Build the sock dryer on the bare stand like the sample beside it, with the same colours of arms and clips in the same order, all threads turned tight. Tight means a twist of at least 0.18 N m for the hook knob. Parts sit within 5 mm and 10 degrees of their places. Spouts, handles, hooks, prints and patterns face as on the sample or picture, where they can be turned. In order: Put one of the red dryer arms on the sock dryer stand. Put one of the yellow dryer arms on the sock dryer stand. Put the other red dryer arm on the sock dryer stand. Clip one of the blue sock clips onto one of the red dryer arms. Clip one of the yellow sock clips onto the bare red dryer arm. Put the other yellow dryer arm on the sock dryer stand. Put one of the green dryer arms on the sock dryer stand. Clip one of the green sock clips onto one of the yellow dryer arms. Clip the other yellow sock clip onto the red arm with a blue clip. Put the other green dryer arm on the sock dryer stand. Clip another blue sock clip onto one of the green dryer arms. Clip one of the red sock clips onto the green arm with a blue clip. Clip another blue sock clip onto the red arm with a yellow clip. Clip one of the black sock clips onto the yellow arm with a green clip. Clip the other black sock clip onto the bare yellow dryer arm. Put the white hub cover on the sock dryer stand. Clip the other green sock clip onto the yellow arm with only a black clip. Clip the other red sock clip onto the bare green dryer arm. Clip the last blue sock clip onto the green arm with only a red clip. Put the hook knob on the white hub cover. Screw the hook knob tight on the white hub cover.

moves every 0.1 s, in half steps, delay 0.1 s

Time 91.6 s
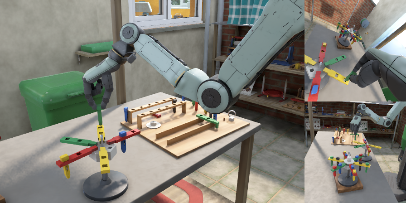C520 R453583474497600500401497485001t519542648i521570650m508554576r486551567e547562437

hold
R500500500500498500500
hold
hold
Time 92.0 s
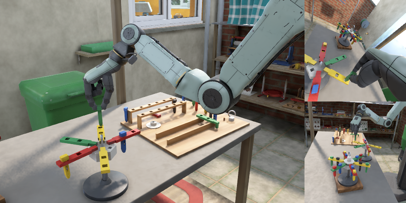C520 R453583474497600500401497485001t519542648i521570650m508554576r486551567e547562437

hold
R498506501498502501500
R494514502497502503500
R496518501
R498518501
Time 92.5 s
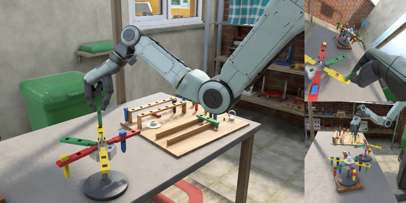C520 R452585474496600499401496485001t519542648i521570650m508554576r486551567e547563438

R502524499
R503532500
R503540500
R501544502t505519494m500500499r500501500
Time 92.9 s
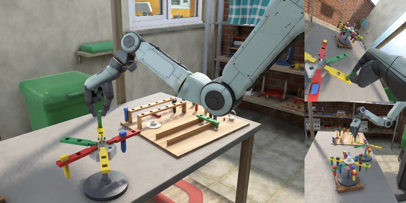C520 R452590474496600498401496485001t519542648i521570650m508554576r486551567e549564437

R500540500
R500532500t503515496i502485495
R502518499t501505499i501495499m500500501
R502510499t499500500i500501500m500500501r500499500
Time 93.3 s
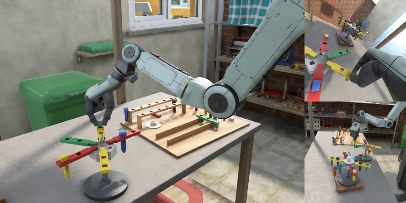C520 R452600474496600498401496485001t520542649i521570650m508554575r486552567e551565435

Rt499499500
Ri500500499
Rt500499499i500500499
Rt500497499i499502499
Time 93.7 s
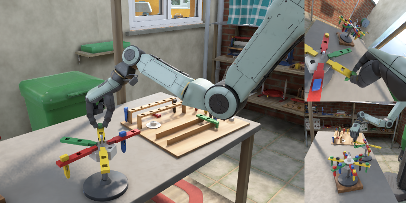C520 R452600474496600498401495485004t519540649i521572650m508554576r486551567e551565435

Rt501494500i499506500m500499503r500499503
R501494502m500500505r500499506
R501482502t501497501i500503501m500499508r500498509
R508470509500502500500m500499504r500498508
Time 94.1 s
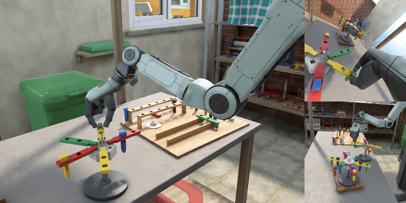C520 R452599474496600498401495486011t519535648i520578650m509554580r487550572e551565435

R528462526500508500500i500499500m499500503r500499506
R547464547500516500500m499500503
R563480562499520498500
R569494570499522498500r500500501
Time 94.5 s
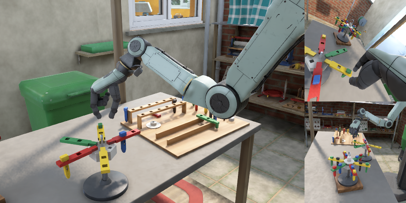C520 R460592481495600499400495494011t520535649i521577650m508553585r487548579e555566437

R570504574500522497500m500500503
R572508573500522497500
R571510571502522499500
R571510571502524499500m500500502
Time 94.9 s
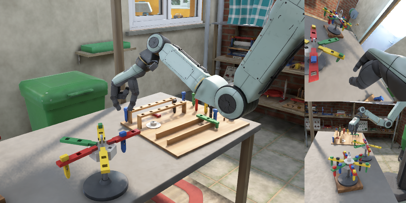C520 R474593496496600499401496509011t520535649i521577650m508553588r487548580e561568439

R571508571500524497500
R571508571500522497500
R572510573502522499500
R572510573502522499500
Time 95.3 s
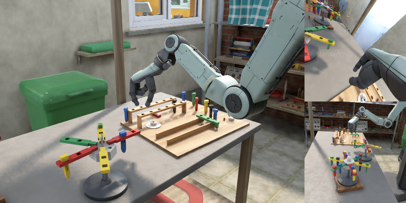C520 R493595514497600500404497529011t520535649i521577650m508552590r487548580e569569442

R571510571500522497500
R571508571500524497500
R571510571502524499500
R569508573502522499500
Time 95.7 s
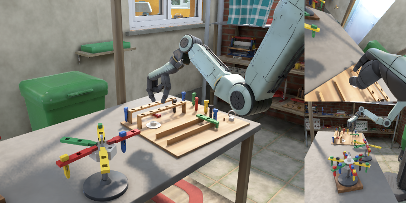C520 R507597528497600500410498544011t520535649i521577650m508552590r487548580e573568445

R571508571500522497500
R571508571502524499500
R571510571502524499500
R571508571502522499500
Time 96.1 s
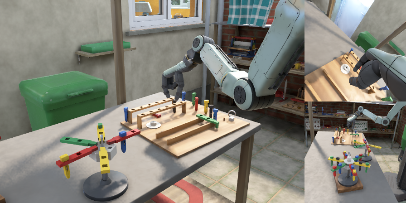C520 R523599544498600500419498559011t520535649i521577650m508552590r487548580e577566451

R571508571502522499500
R570508574500524497500
R571510571500524497500
R571508571502522499500
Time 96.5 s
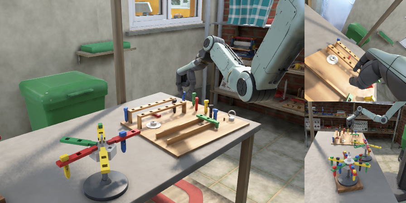C520 R540601560499600500431499572011t520535649i521577650m508552590r487548580e581562459

R571508571502522499500
R571510571502524499500
R568516571502524499500
R564524567502522499500
